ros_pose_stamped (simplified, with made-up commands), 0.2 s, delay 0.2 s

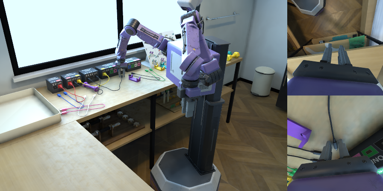R 317 -613 18, -1 -5 -100, 96 -28 0, 26. L 330 486 276, 0 0 -100, 0 100 0, 24. Base. Camera 804 1269 801, -30 -84 -45, -94 34 0
right_pose: {position: {x: 0.3170, y: -0.6133, z: 0.0177}, orientation: {x: 0.800, y: 0.599, z: -0.021, w: 0.016}}
right_gripper: {position: 0.0257}
left_pose: {position: {x: 0.3299, y: 0.4865, z: 0.2762}, orientation: {x: -0.001, y: -1.000, z: 0.002, w: 0.002}}
left_gripper: {position: 0.0237}
base: {forward: 0.0000, left: 0.0000, turn_left: 0.000}

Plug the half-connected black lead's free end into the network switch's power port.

right_pose: {position: {x: 0.3169, y: -0.6134, z: 0.0177}, orientation: {x: 0.800, y: 0.599, z: -0.021, w: 0.015}}
right_gripper: {position: 0.0000}
left_pose: {position: {x: 0.3300, y: 0.4864, z: 0.2762}, orientation: {x: -0.001, y: -1.000, z: 0.001, w: 0.002}}
base: {forward: 0.0002, left: 0.0000, turn_left: 0.000}
